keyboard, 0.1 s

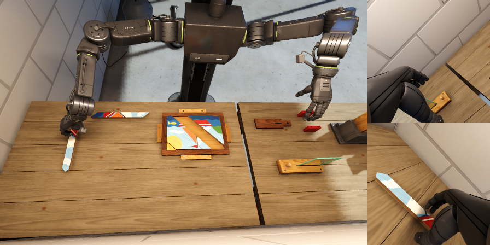R -417 761 350, 2 100 1, -99 2 -13, 47, tips 13 10 104, 21 69 105, 5 69 105, -8 34 55, -18 33 50. L 455 514 364, 0 100 0, -1 0 100, 81, tips 13 10 103, 18 -89 104, 3 -90 105, -11 -90 102, -24 -88 86. Base. Camera 826, 6 87 48, 100 -7 0

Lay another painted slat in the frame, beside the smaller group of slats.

R> a3 f5
